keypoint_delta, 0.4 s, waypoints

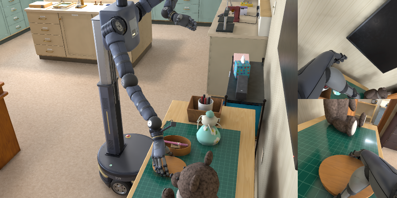R 60 1037 1122, 43 88 -18, -29 -5 -95, 96, tips 17 -21 118, 21 113 121, 3 113 122, -13 110 120, -28 107 101. L 197 521 1768, -1 13 -99, -99 -10 0, 96, tips 15 12 123, 21 -106 124, 4 -106 125, -13 -107 122, -28 -104 102. Camera 1909, -2 50 86, 100 4 0

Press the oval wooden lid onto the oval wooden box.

R501457500500499500500500500t496510503i499489504m501494501r501496501l501500500 L500500500
